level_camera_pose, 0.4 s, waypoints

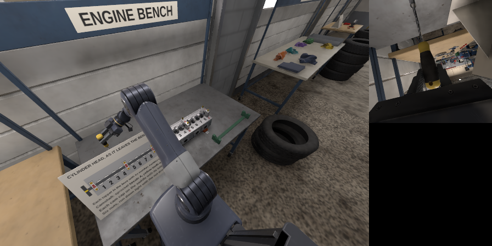R -472 582 402, -69 43 -58, 64 -1 -77, 34. Base. Head -40 48. Camera 778, 0 74 67, 100 0 0
R382646350431543442564499423034 B500500500 E500500

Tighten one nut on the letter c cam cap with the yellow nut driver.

R382647350449574457564499423030 E501500
